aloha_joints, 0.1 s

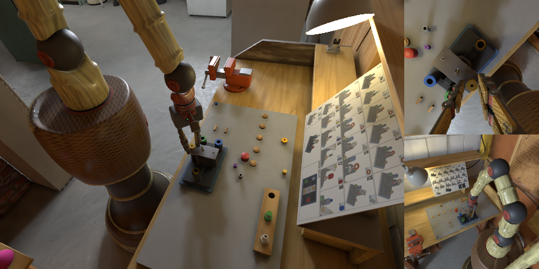R joints 42 5 43 110 0 22 -137, 335 -277 918, 0 0 -100, -100 -7 0, 29. Torso joints 291. Base. Camera 244 -775 1522, 17 65 -74, 94 -34 -8
[0.740, 0.094, 0.742, 1.919, 0.003, 0.387, -2.384, 0.22, 0.291, 0.000, 0.000, 0.000]

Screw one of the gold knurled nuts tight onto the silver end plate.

[0.740, 0.094, 0.741, 1.918, 0.003, 0.390, -2.323, 0.10, 0.291, 0.000, 0.000, 0.000]
